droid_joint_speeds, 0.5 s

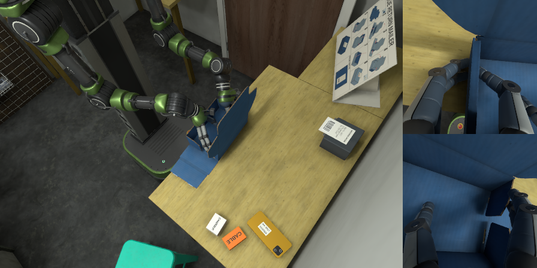R joints -23 3 98 21 -72 71, 574 -20 867, 67 -8 -74, 32 -87 38, 126, tips 0 -75 145, 12 74 147, -12 74 147. L joints -2 -2 98 41 -61 74, 590 147 847, 62 5 -79, 8 -100 0, 4, tips 0 14 143, 12 -7 148, -12 -8 141. Torso joints 659. Base. Camera 1025 -412 1913, -42 30 -86, 75 64 -14

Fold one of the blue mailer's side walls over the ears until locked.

[0.00, 0.00, 0.00, 0.00, 0.00, 0.00, 0.00, 0.000, 0.000, 0.000, 0.000, 0.000, 0.000, 0.000, 0.000, 0.000, -0.01, 0.00, 0.01, -0.03, 0.01, 0.02, 0.94, 0.000, 0.015, 0.005, 0.000, -0.027, 0.010, 0.000, -0.008, 0.002, 0.000, 0.000, 0.000, 0.000]
